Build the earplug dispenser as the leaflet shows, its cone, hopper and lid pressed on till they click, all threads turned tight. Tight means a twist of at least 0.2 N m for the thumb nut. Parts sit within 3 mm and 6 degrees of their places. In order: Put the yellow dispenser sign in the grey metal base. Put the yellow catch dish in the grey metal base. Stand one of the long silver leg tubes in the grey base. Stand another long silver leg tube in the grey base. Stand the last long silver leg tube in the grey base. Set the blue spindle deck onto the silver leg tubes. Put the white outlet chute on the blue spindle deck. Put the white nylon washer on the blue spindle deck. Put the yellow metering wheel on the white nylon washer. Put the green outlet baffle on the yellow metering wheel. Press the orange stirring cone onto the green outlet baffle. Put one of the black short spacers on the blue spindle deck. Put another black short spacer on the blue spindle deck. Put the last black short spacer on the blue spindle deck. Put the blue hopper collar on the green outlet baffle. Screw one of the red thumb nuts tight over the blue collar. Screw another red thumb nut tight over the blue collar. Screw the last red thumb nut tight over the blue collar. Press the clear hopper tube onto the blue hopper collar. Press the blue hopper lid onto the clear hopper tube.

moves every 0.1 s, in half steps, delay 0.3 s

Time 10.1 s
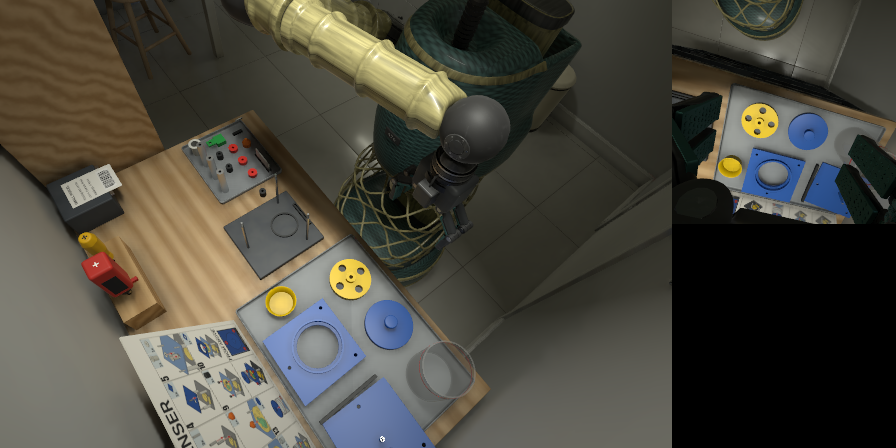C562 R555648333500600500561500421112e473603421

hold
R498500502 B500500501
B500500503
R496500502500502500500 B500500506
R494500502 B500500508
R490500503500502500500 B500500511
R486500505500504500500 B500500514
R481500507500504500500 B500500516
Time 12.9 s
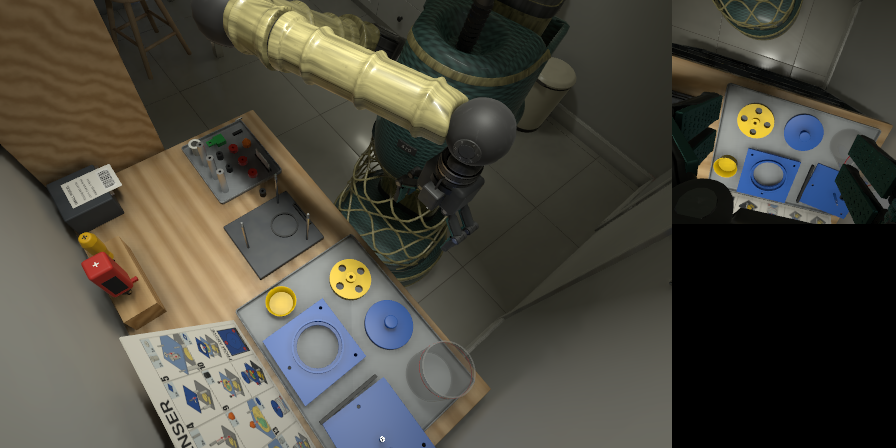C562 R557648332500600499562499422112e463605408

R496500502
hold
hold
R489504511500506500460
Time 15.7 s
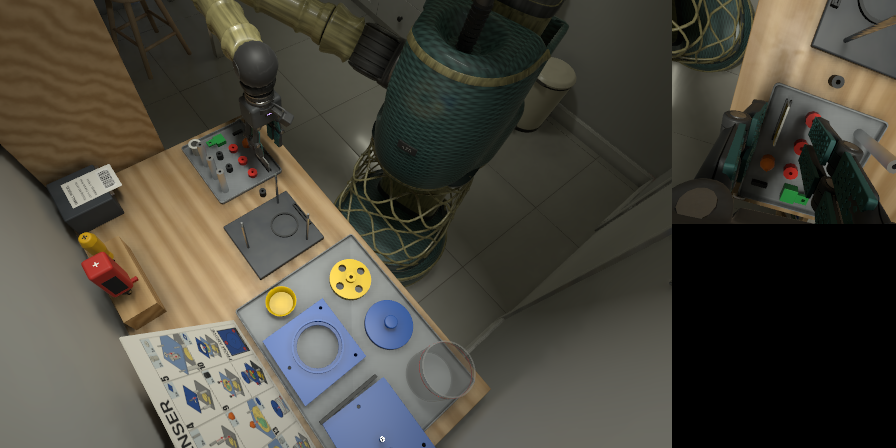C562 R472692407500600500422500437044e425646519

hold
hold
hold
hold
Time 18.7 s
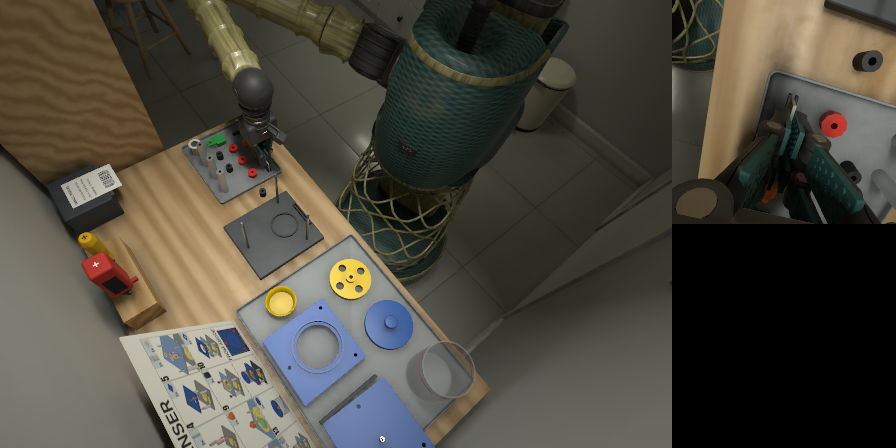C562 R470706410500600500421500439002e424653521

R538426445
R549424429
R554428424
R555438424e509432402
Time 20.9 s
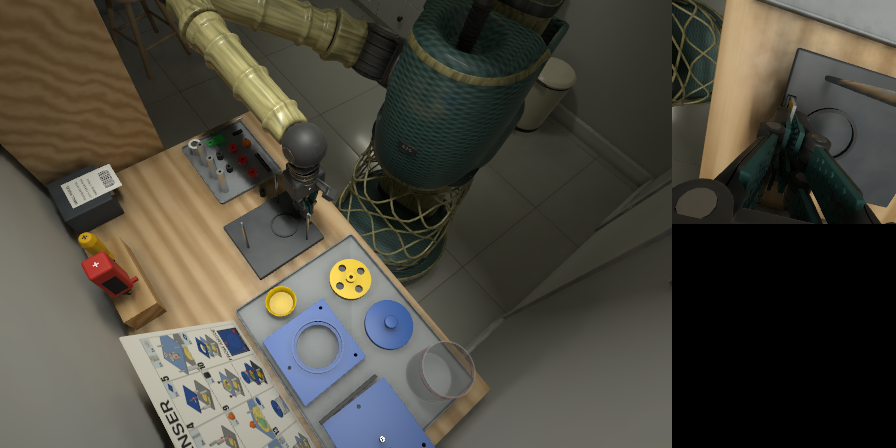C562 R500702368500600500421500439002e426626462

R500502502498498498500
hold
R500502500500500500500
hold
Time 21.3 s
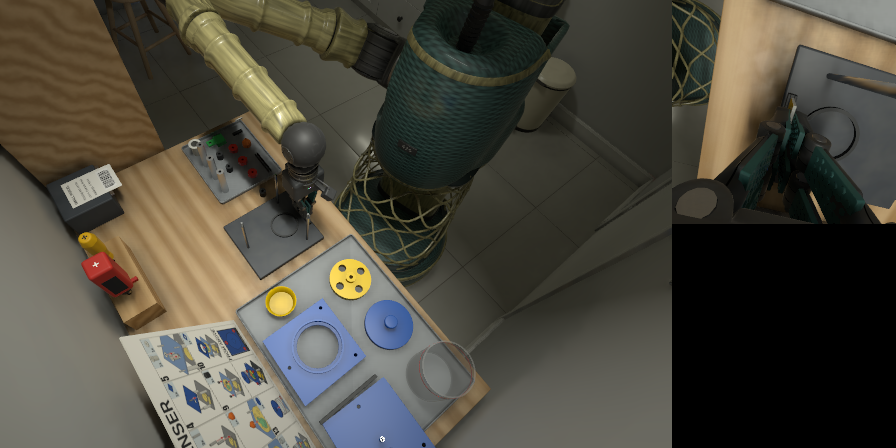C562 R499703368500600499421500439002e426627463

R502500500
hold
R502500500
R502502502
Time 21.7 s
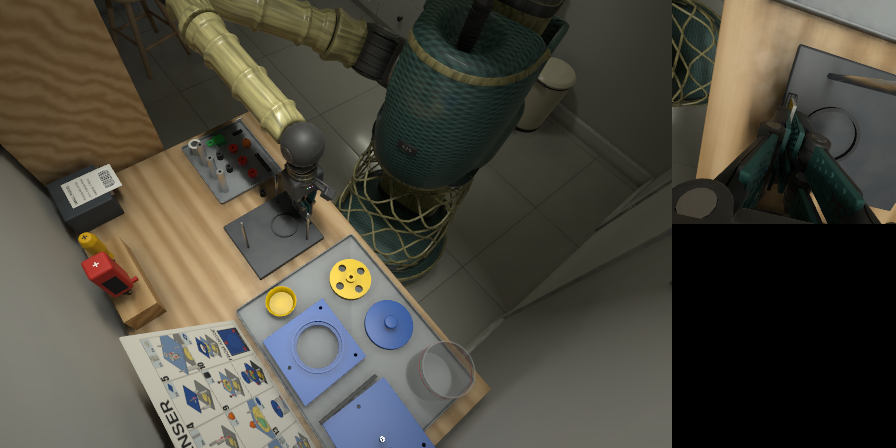C562 R499703368501600499421500439002e426628463

R500502502
R500502500
hold
R502506498
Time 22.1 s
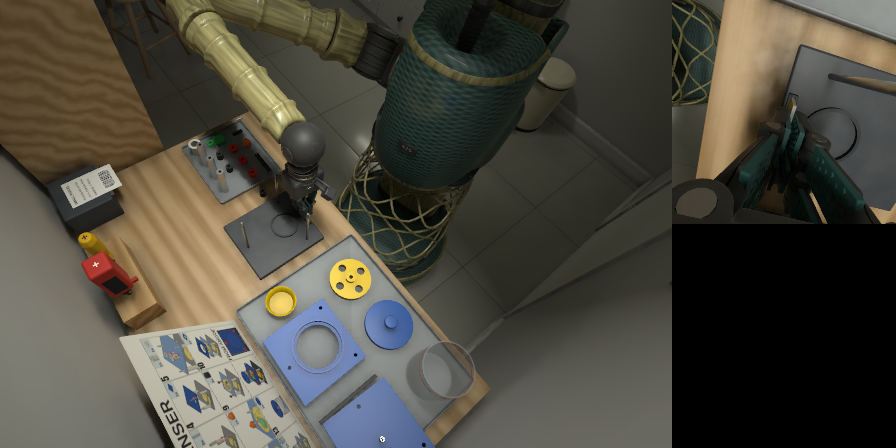C562 R499704368501600498421500439002e426628464

R502510500
R500508500
hold
hold
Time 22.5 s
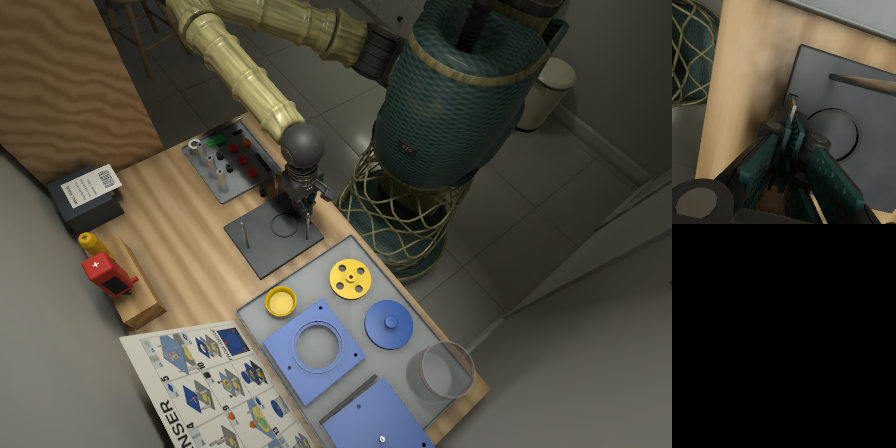C562 R499705368501600499421500439002e426628463

R500502500500500500510
hold
hold
hold
hold
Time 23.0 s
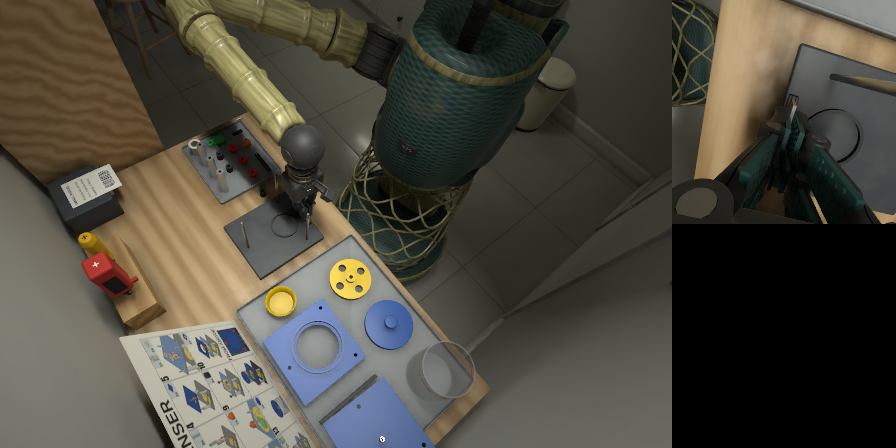C562 R499705368501600499421500439012e425628463

hold
R502476500
R502452500
R502434500
R500428496
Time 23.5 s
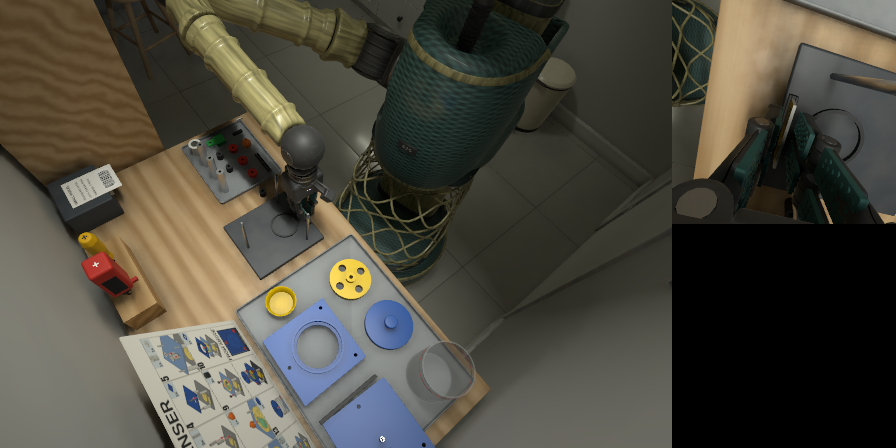C562 R499705368501600499421500439016e426627463

R497422486500496500500e512476503
R496422474500492500540e513478491
R493428459502490500540e516474477
R490436445502486500540e517478463
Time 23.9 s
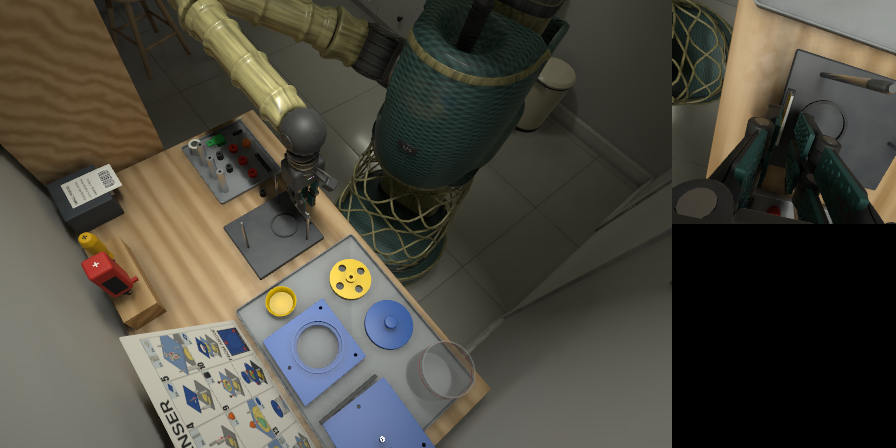C562 R499690368501600498421500438016e428621466

R487456429500482500540e516488449
R484478419500480500522e514496437
R482500415500478502500e513504431
R482518413500478502500e511514429
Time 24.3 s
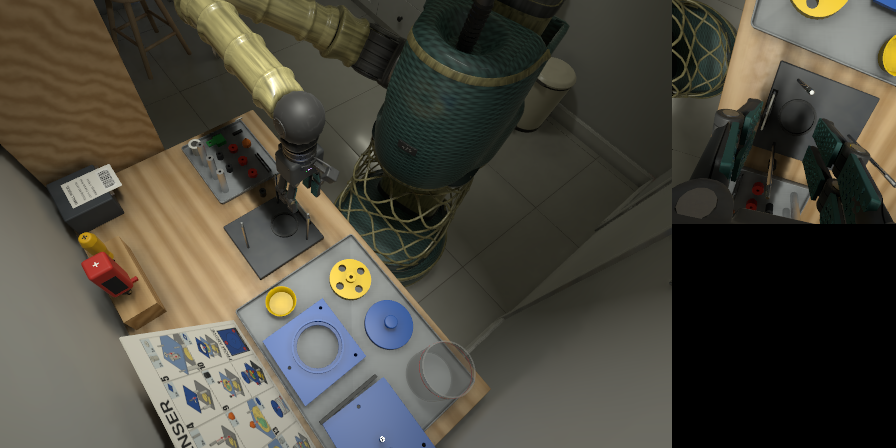C562 R497675358501600499427500431063e431617458

R482538413500478502500
R482556413500478502500
R482570413498478502500
R482578417498478500500
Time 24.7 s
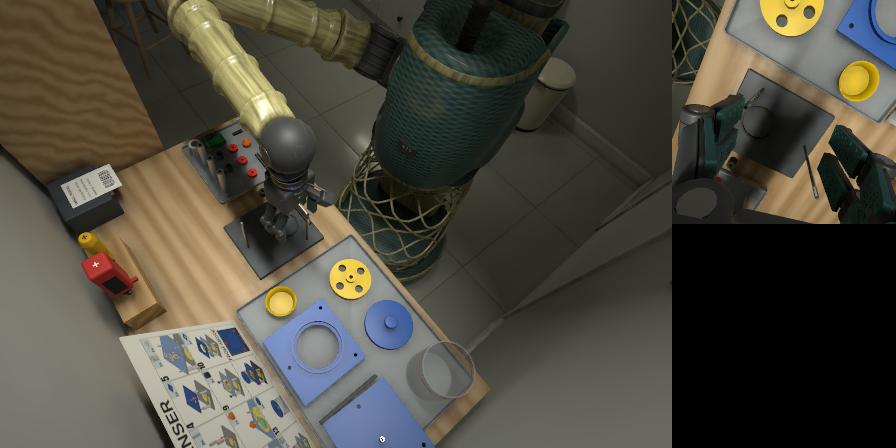C562 R493676339501600500440501420082e434620442

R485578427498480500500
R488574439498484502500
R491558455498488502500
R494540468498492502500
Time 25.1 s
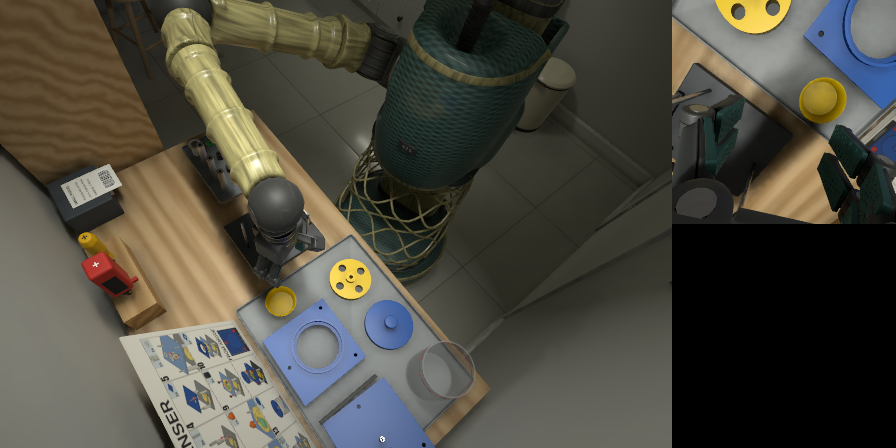C562 R489691321501600501454501411082e436628427

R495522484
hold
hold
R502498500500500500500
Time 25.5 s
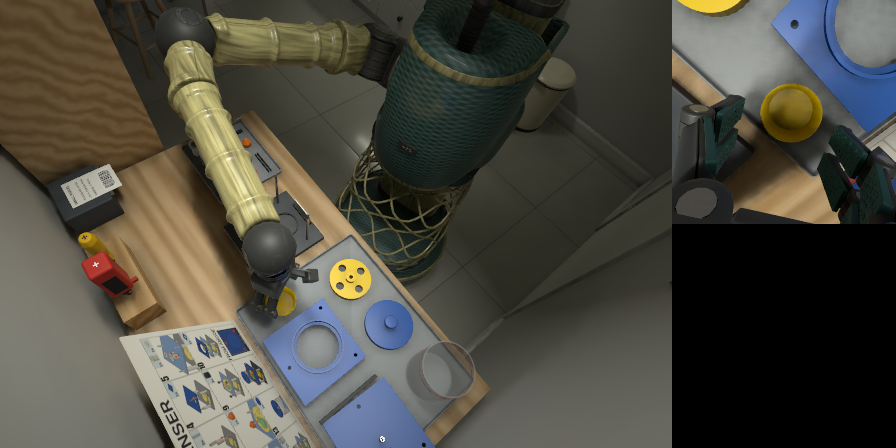C562 R487702311500600500461500408082e437633421

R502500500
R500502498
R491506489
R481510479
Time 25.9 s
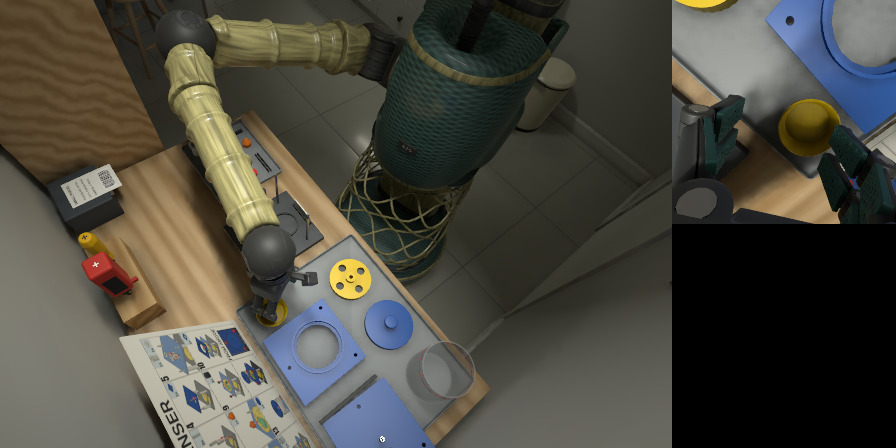C562 R487702311500600500461500408082e437633421

R478512474
R478512476
R487506487
R496502496
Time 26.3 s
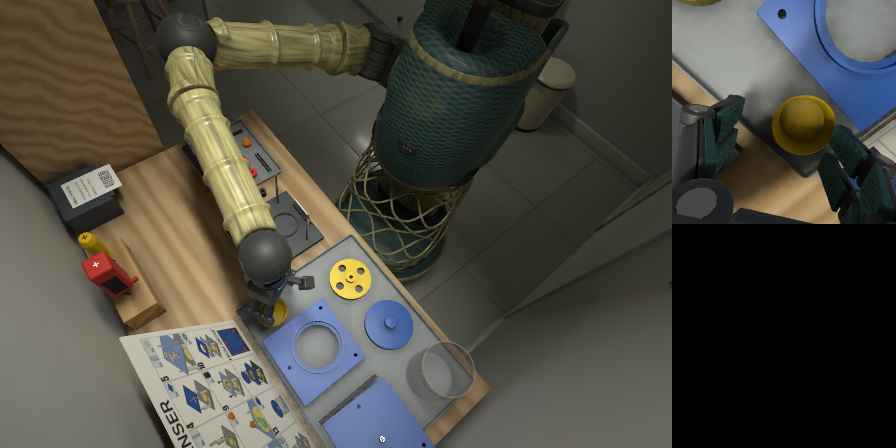C562 R484704308500600500461500408082e438635418

hold
hold
R500508500
R500516500
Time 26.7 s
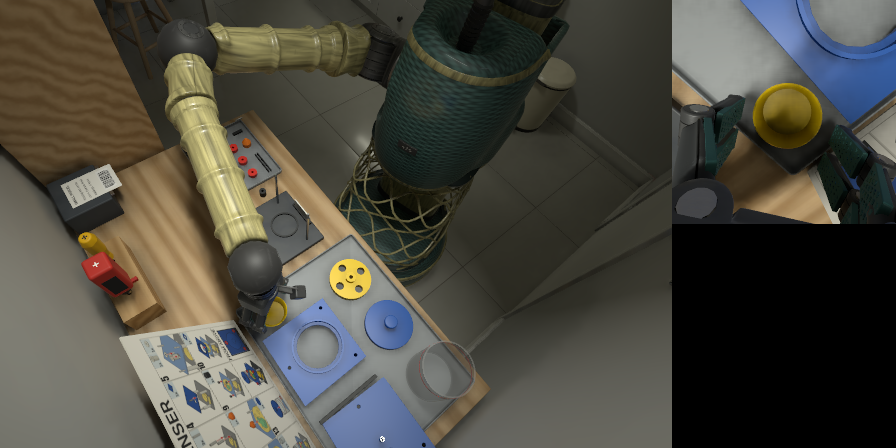C562 R482705306500600500461500408082e438636418

R500520500e494518500
R500522502e494518500
R500518502
R500510500
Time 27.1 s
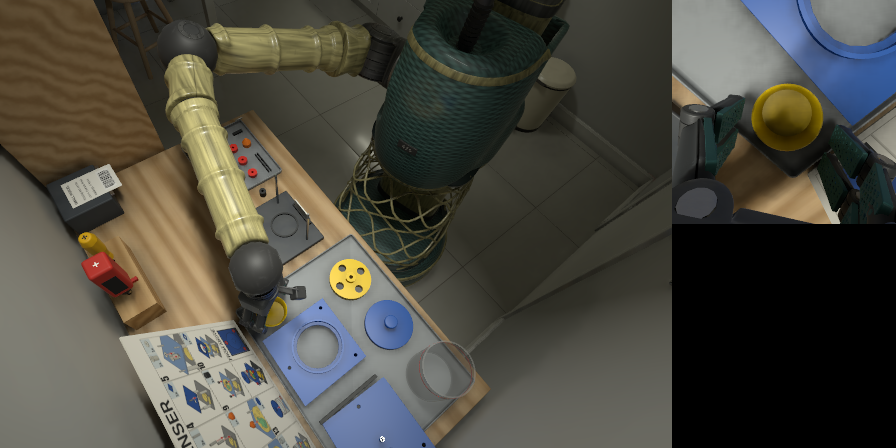C562 R482707306500600500461500408082e438637417

R502506500
hold
R500500500
R500498500500500500479
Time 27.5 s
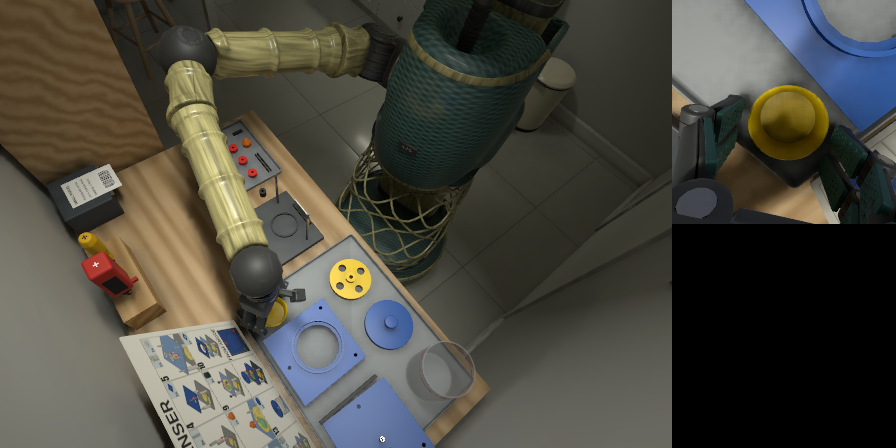C562 R482711306500600500461500408082e437639417

hold
hold
hold
hold
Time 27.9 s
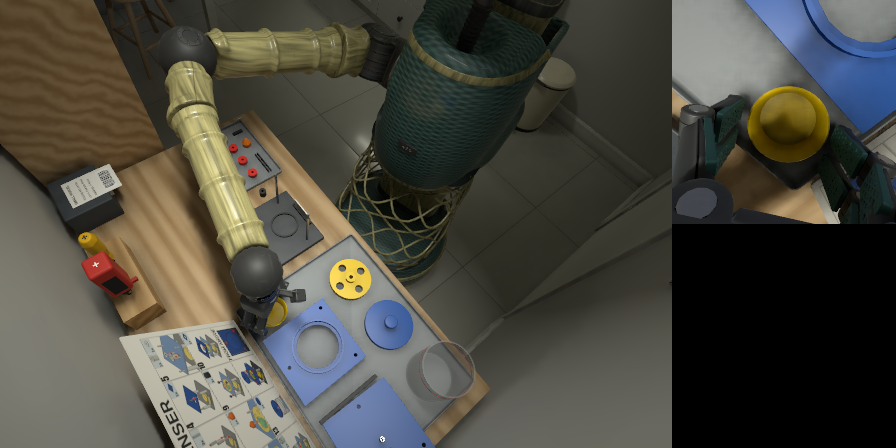C562 R482711306500600500461500408073e437639417

R500500500500500500493
R500500500500500500504
hold
hold
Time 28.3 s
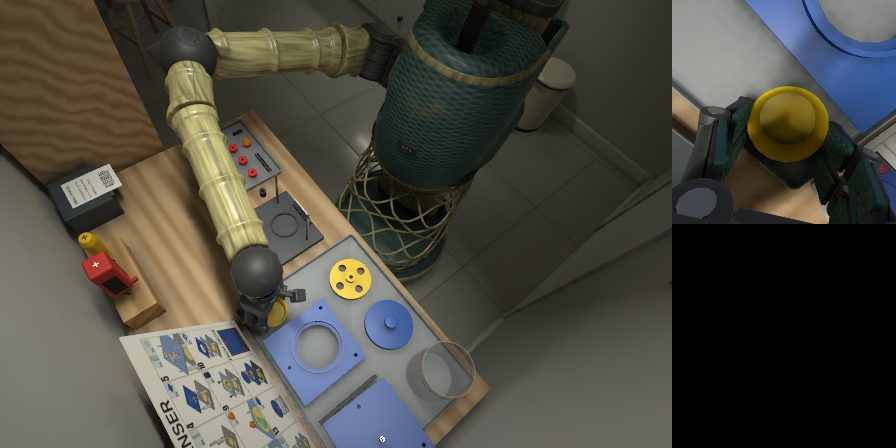C562 R482711306500600500461500408067e437639417

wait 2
R500488500
R502474504500498500500
R504464524500484500500
R504462552500470500500
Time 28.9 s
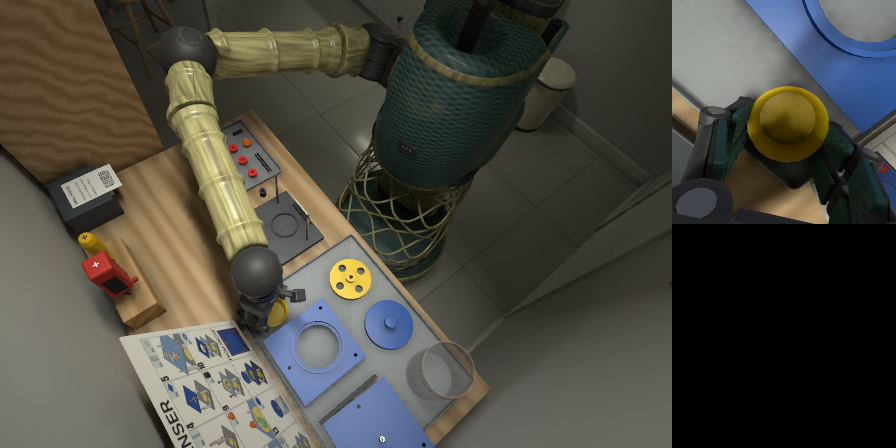C562 R482711306500600500461500408067e437639417

R506464585500452500500
R509468607500438500500
R510476617502432498500
R512488619502430498500
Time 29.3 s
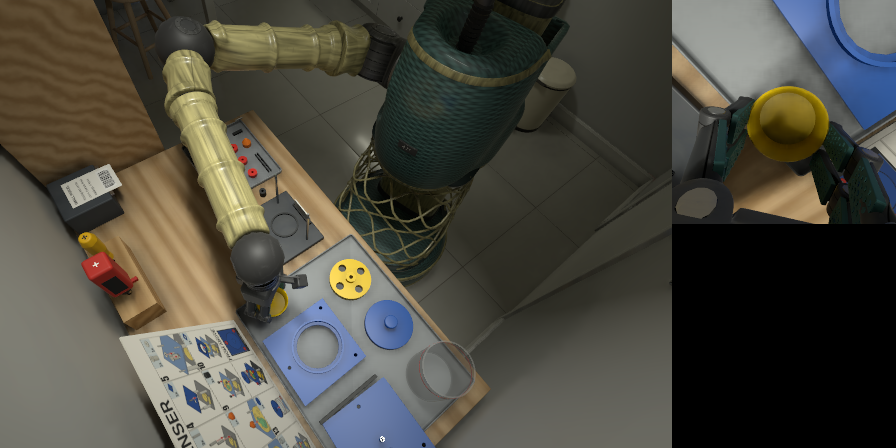C562 R482703314500600499477499403067e433635427

R512502619502430500500e466522590
R510510615502432500500
R507518593504446498500
R505524567504462498500
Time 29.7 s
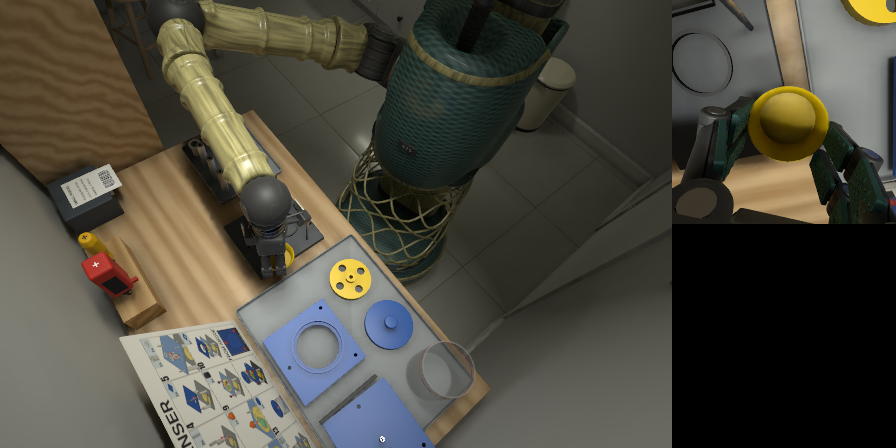C562 R485699339500600498528499404067e425637448

R504524534502478500500
R503520510
R502512500
hold
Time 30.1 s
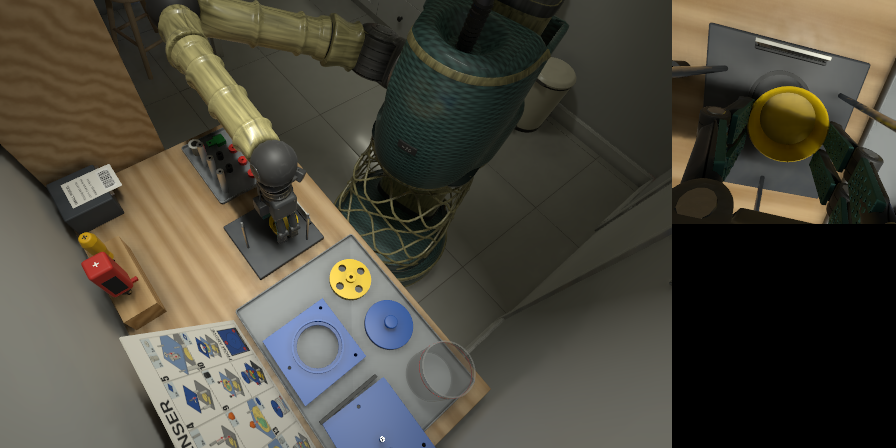C562 R486703357500600499561499420067e421642460

hold
hold
R500502500
R500506502500500498500
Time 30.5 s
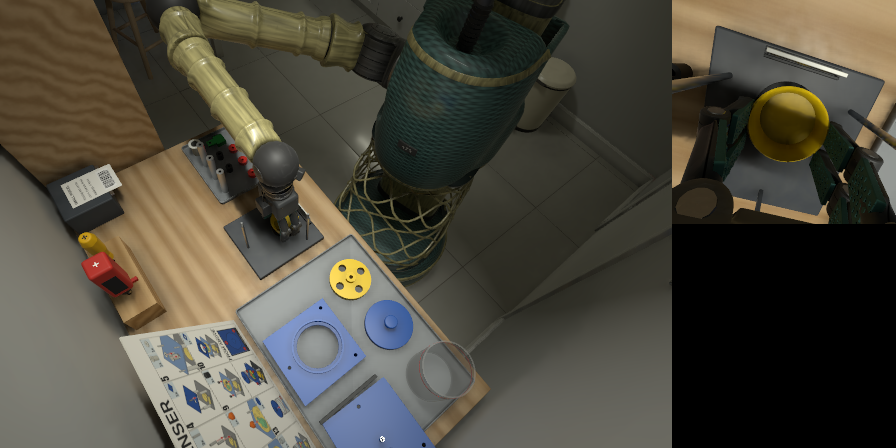C562 R486705358500600499562500421067e421642460

R500510502
R500510500
R500508500
R502504500
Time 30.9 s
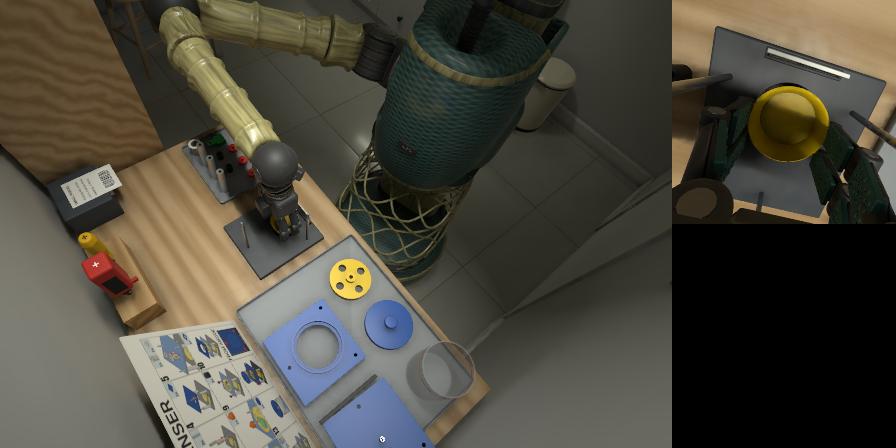C562 R486707358501600499562499421067e421643460

hold
hold
R500500498500500500511
hold
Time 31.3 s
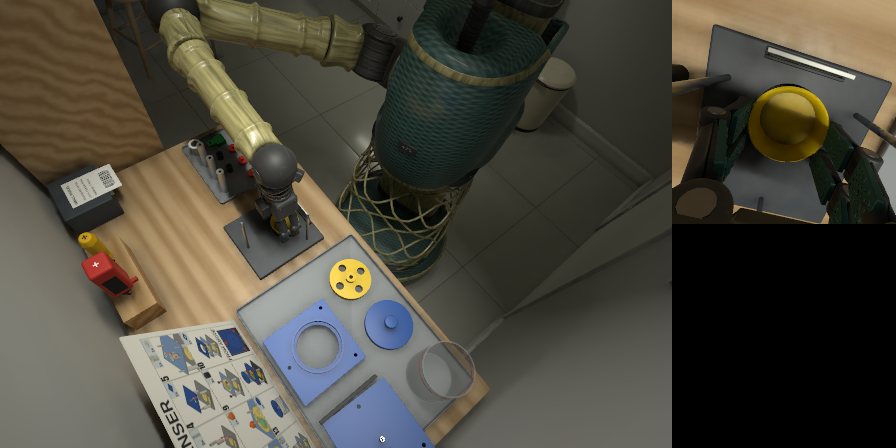C562 R486708358501600500562499421067e421643460

hold
hold
hold
R502500500
hold
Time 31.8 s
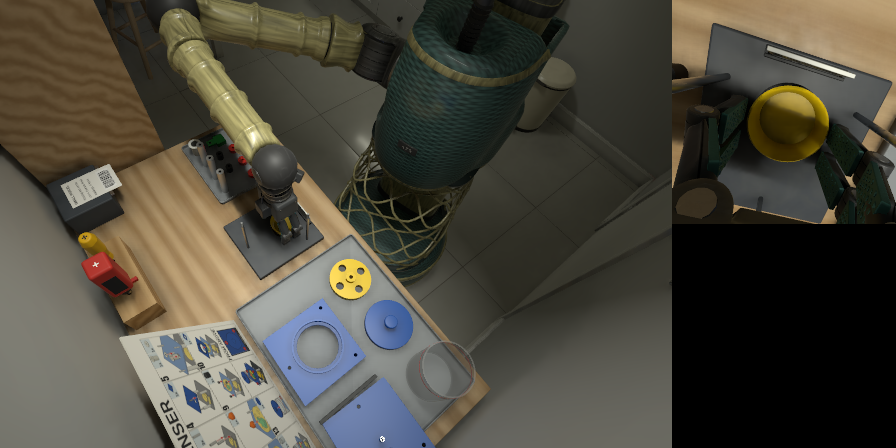C562 R486708358501600500562499421078e421643460

hold
R500480500
R498462502
R485454511500502500500
R469456520500504500466e495496540
R448458532500506500500e492504560
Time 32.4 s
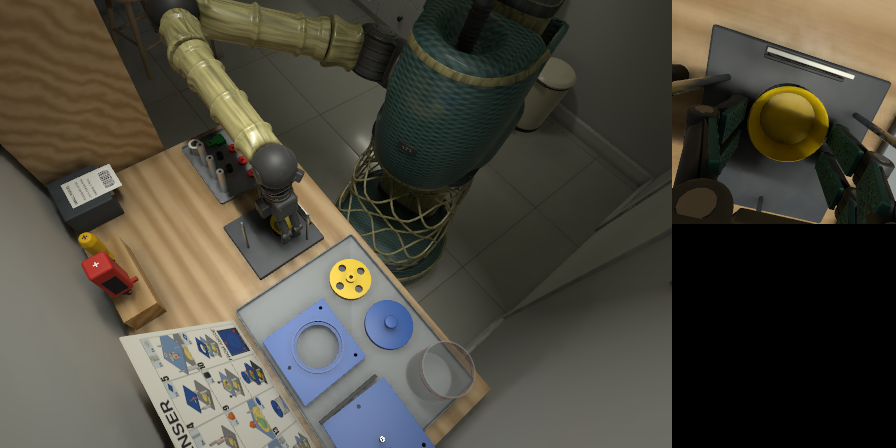C562 R486705358501600499562499421078e421641461

R431460541502506500500
R427462547502506500500
R427466547500508502500
R425472545500508502500
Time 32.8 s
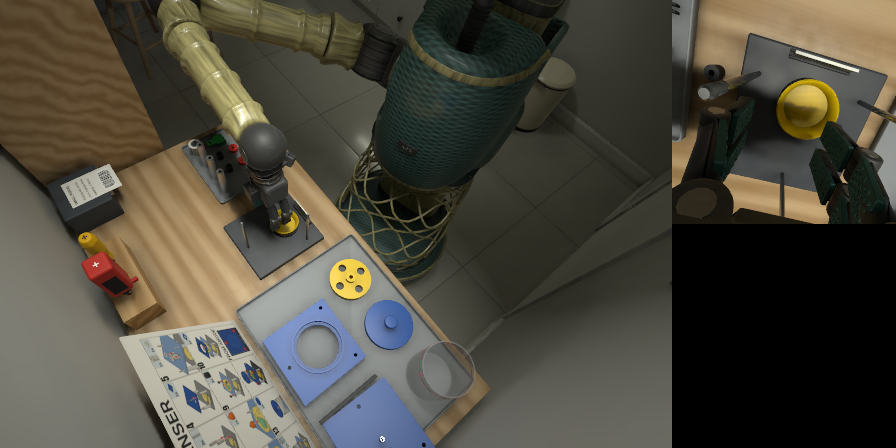C562 R477696364501600499559499419044e420641473

R425480545502508500500
R427492545502508500500
R429500543502506502500e498530560
R441504536502506502500e499526546
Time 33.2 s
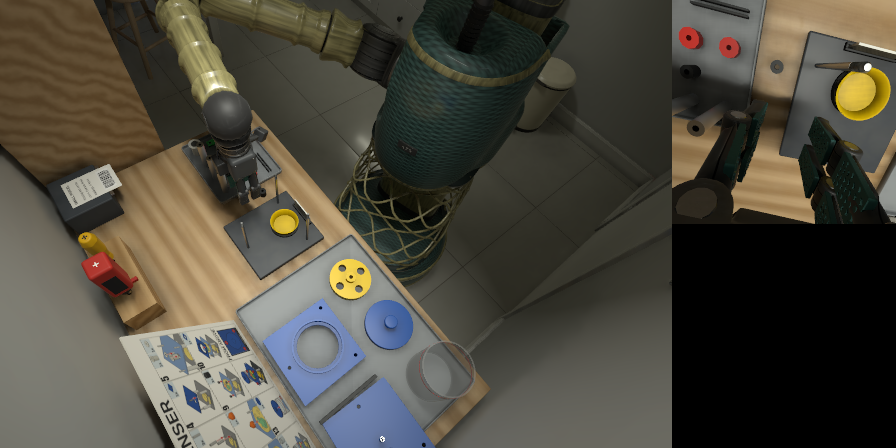C562 R460689374501600499555499416044e420643489

R460506525
R481504513
hold
hold
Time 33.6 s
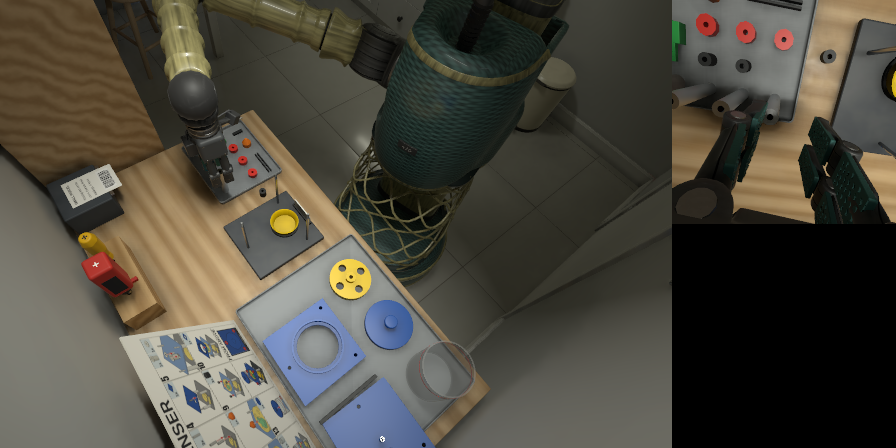C562 R446689383501600500550500414044e420648500

hold
R502502500500500500486
R502512500
R502534500
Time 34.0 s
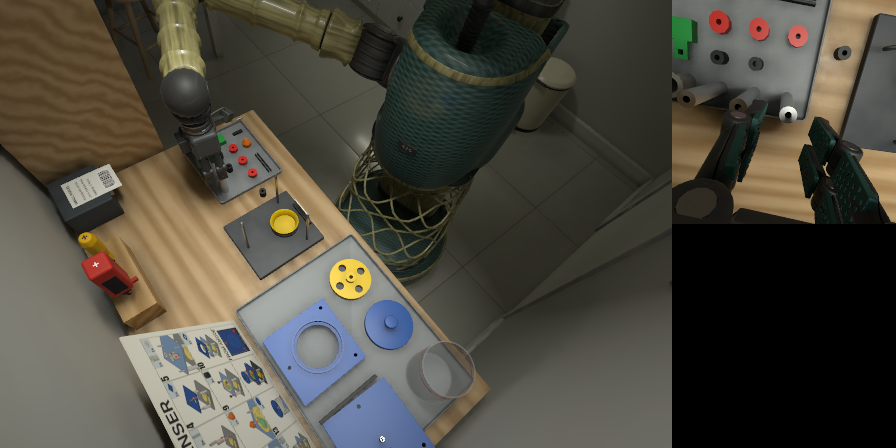C562 R444689384500600500550500414044e420648501

R502552500
R502542500
R500520500
R502504500
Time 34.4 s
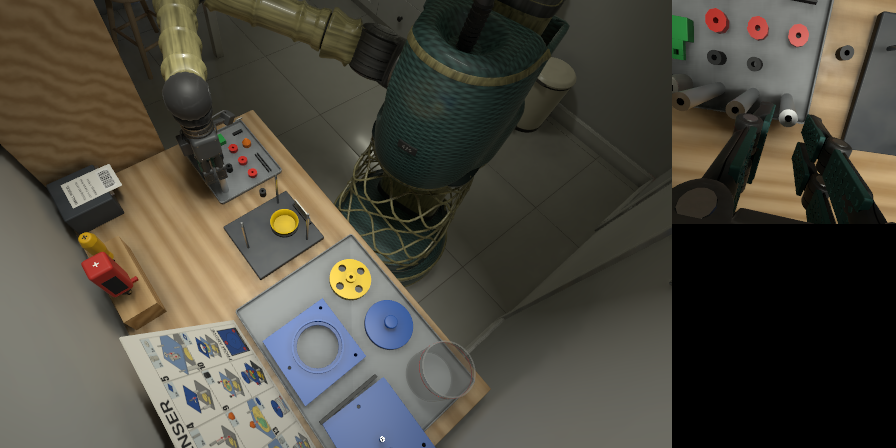C562 R445694384500600500550500414030e420651501

hold
R502500498500500500470
hold
hold
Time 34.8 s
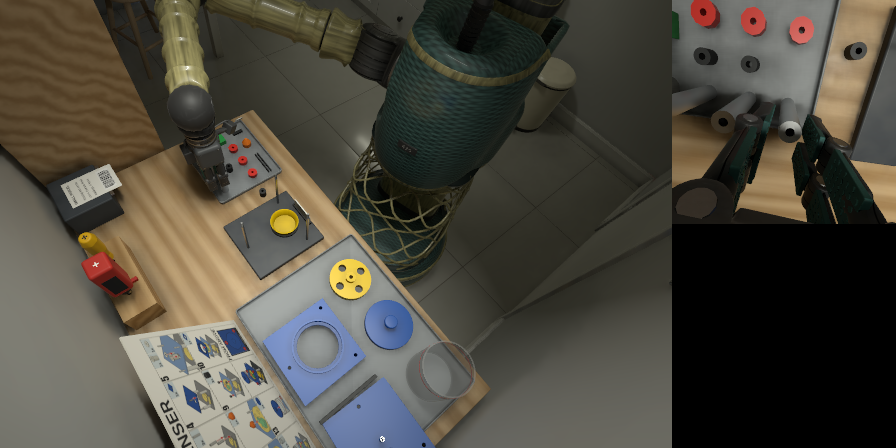C562 R445699384500600500550500414030e420652502

hold
hold
hold
R500482500
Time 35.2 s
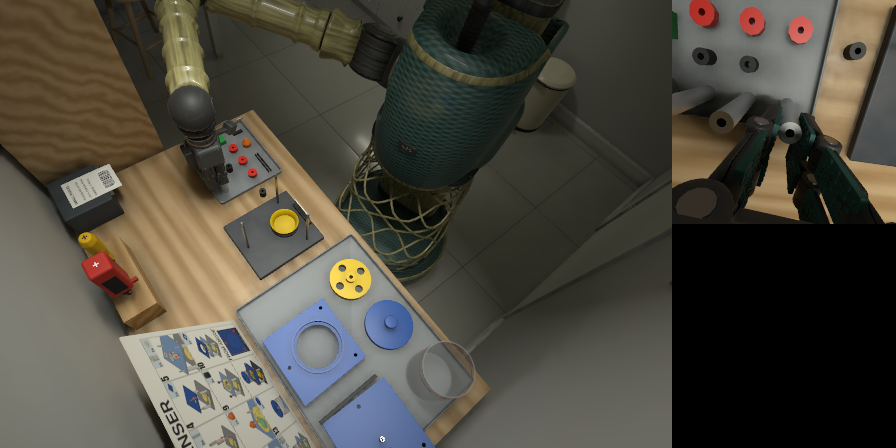C562 R445699384500600500550500414017e420651501

R504464498
R523452486
R544450473
R563448460
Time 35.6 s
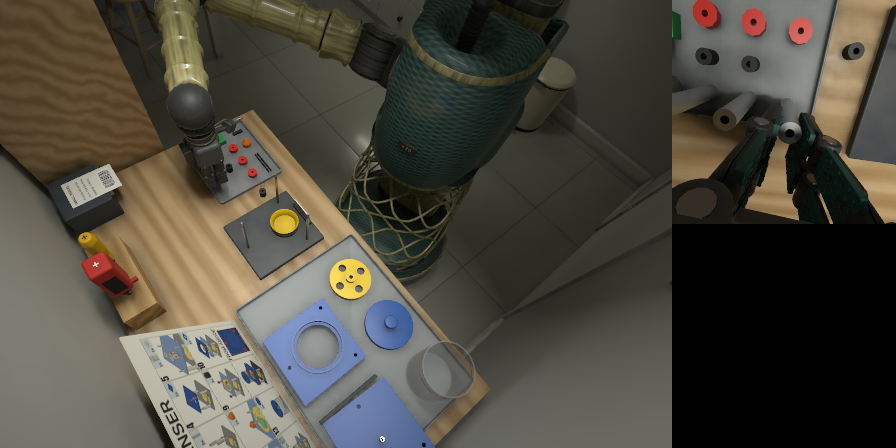C562 R445695384500600500550500414017e420650501

R575446453e503462430
R580444449
R580444447
R580446449
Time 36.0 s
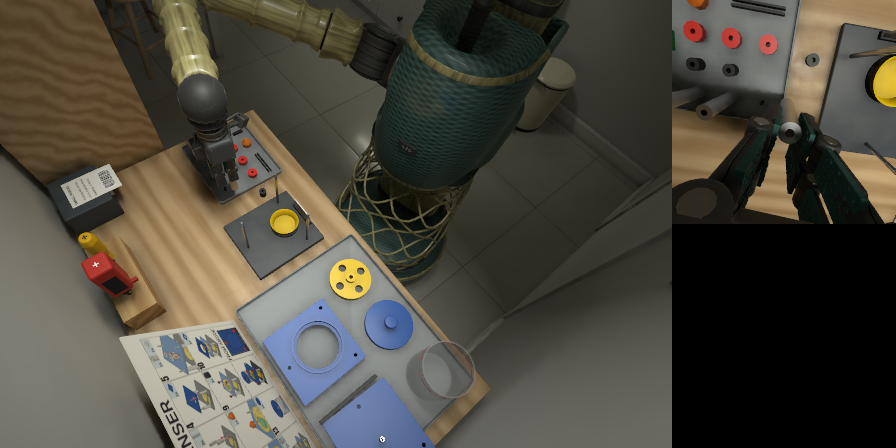C562 R457684376500600500550500414017e420642489

R582448452
R582452450
R580456449e523460423
R580462449e525466424
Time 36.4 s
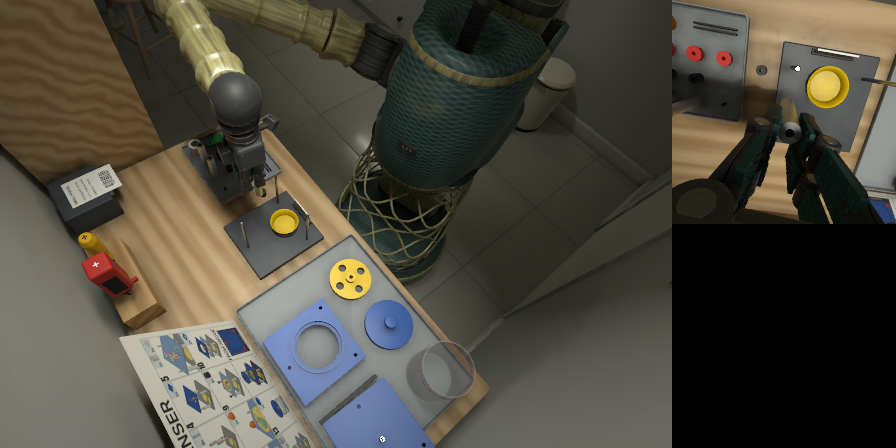C562 R475672365500600501550501414017e424631473

R578468451
R567480459
R552488468
R527498482
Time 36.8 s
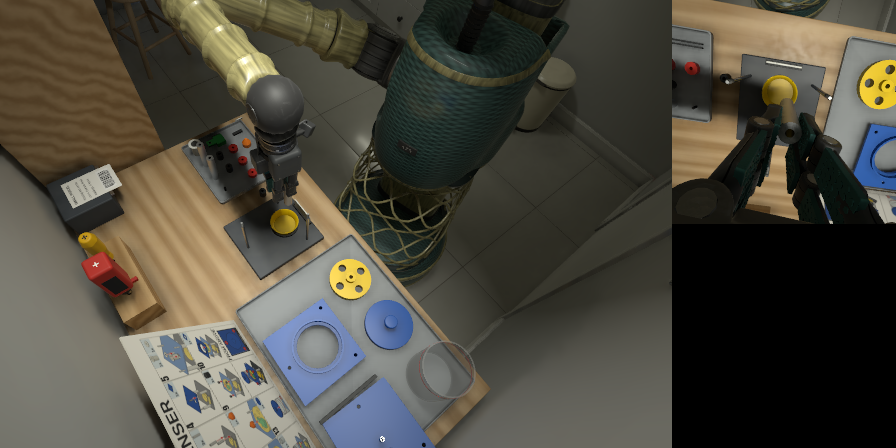C562 R492664354500600501550501414017e430622455

R508504495
hold
hold
hold
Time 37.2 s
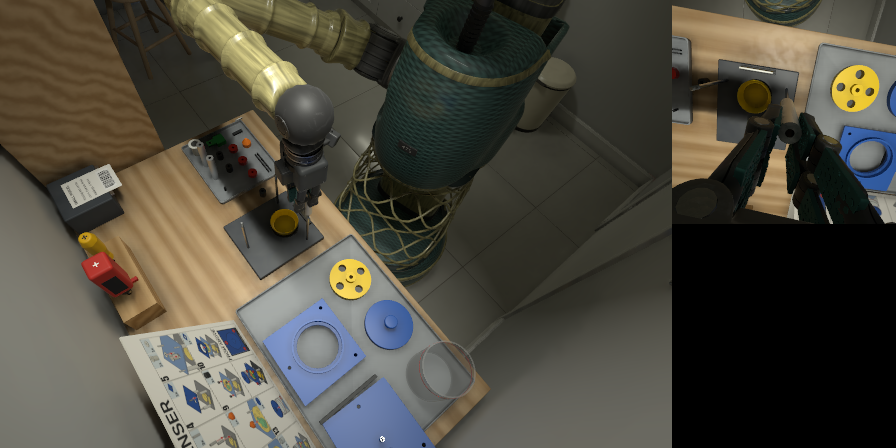C562 R500663349500600501550500414017e433619449

hold
R500502500498500500500
R502506498
R502508498
R502510498
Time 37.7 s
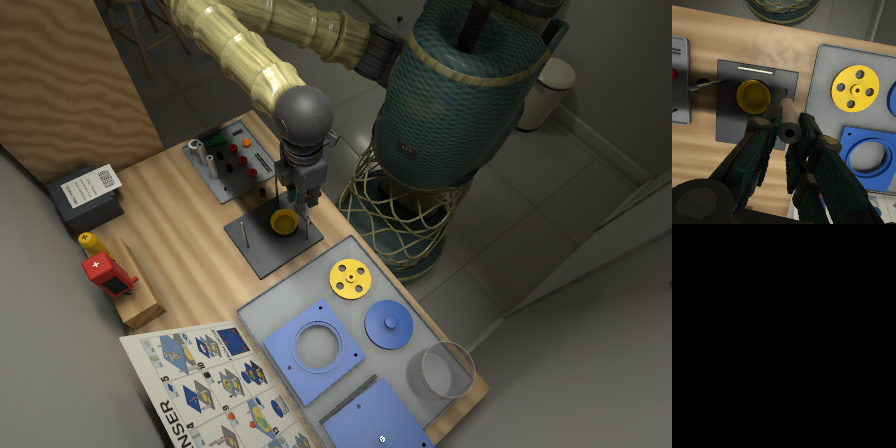C562 R500663349500600500550500414017e432619449

R500510500
R500510500
R500510500
R502510500
